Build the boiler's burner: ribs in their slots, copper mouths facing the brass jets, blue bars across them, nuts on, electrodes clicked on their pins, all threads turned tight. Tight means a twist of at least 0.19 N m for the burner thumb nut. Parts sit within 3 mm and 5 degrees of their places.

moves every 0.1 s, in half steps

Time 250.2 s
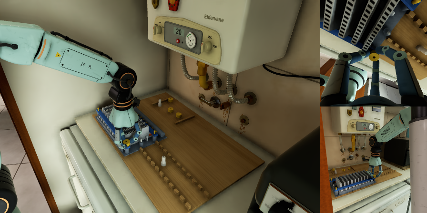C532 R472626401500600500561500421025t500481646i521503646m486515646e413525352

R500500500t500494500i504507500m493500500
Rt500496501i503507500m494499501
Rt500498501i500507501m496498501
hold
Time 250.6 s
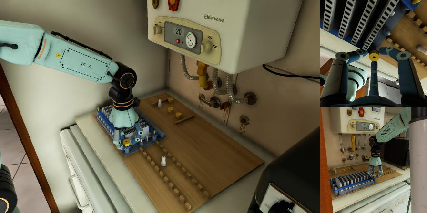C532 R472626401500600500561500420034t500476647i523511647m480514646e413525352

Rt500499500m499499500
Rm499499500
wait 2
R500500500500468500500
R500500500500436500500
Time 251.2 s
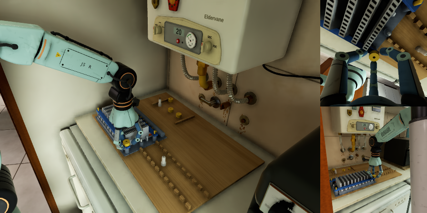C532 R472626401500600500568500426034t500475646i522512647m479512646e413525352

R500500500500424500500
R500500500500422500500
R500500500500424500500
R500500500500428500500
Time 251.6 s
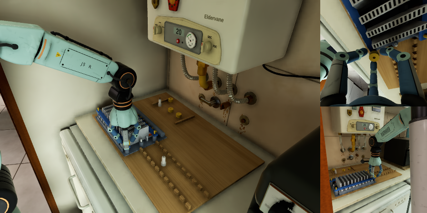C532 R472626401500600500597500475034t500475646i522512647m479512646e413525352

R502500500500456500500
R502500500500484500500
hold
hold
Rt500505500i495497500m504498500
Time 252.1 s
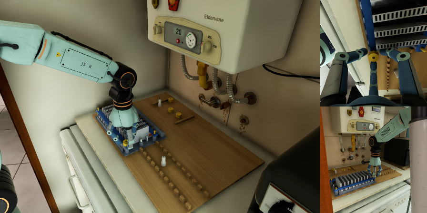C532 R473626401500600500600500495034t500475646i522512647m479512646e413525352

hold
Rt500505500i495497499m504498500
Rt500505500i495497499m504498500
Rt500505500i495498500m504498500
